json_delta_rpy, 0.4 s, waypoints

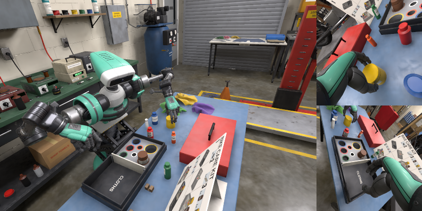R 459 -432 205, 0 0 -100, 64 77 0, 36, tips 15 22 124, 23 72 125, 6 72 125, -10 40 66, -22 39 59. L 523 93 64, 0 0 -100, -82 58 0, 64, tips 15 -9 125, 24 -89 126, 6 -87 125, -10 -40 65, -21 -39 59. Base. Camera 986 -666 663, -51 70 -49, 82 57 -5

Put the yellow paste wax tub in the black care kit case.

{"right": {"position": {"x": 0.0, "y": -0.2, "z": -0.1}, "index": {"index_x": 0.0, "index_y": 0.1, "index_z": 0.0}, "middle": {"middle_x": 0.0, "middle_y": 0.1, "middle_z": 0.0}, "ring": {"ring_x": 0.0, "ring_y": -0.5, "ring_z": -0.7}, "little": {"little_x": 0.6, "little_y": -0.1, "little_z": -0.8}}, "left": {"position": {"x": -0.7, "y": -0.3, "z": -1.4}, "grip": 0.68, "thumb": {"thumb_x": -0.1, "thumb_y": 2.4, "thumb_z": 0.1}, "index": {"index_x": -0.1, "index_y": 2.4, "index_z": 0.2}, "middle": {"middle_x": 0.0, "middle_y": 2.8, "middle_z": 0.0}, "ring": {"ring_x": 0.0, "ring_y": -0.2, "ring_z": 0.6}, "little": {"little_x": 0.1, "little_y": -0.2, "little_z": 0.7}}, "base": {"forward": -0.1, "left": 0.0, "turn_left": 0.0}}
